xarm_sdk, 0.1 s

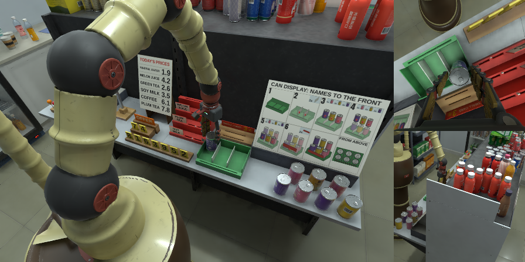R 573 159 970, 0 0 -100, 10 100 0, 64. Base. Camera 39 -335 1702, 48 54 -69, 70 -71 -6
arm.set_servo_cartesian([572.5, 159.4, 969.7, 180.0, 0.0, 174.4])
arm.set_gripper_position(410)
base.move(0.0, 0.0, 0.0)

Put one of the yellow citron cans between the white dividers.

arm.set_servo_cartesian([572.2, 159.3, 977.8, 179.9, 0.1, 174.4])
